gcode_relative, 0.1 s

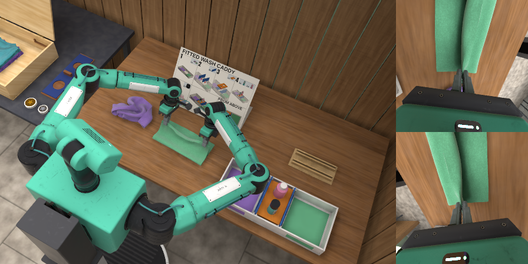R 600 -182 76, -28 2 -96, 96 -8 -28, 4. L 615 38 76, -28 2 -96, -96 8 28, 4. Base. Camera -264 -488 1562, 51 21 -84, 46 -89 6

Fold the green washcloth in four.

T1 G91 G1 X1.0 Y0.6 Z-0.5 A0.0 B0.0 C0.0 S0.0
T2 G91 G1 X1.3 Y0.4 Z-0.6 A0.0 B0.0 C0.0 S0.0
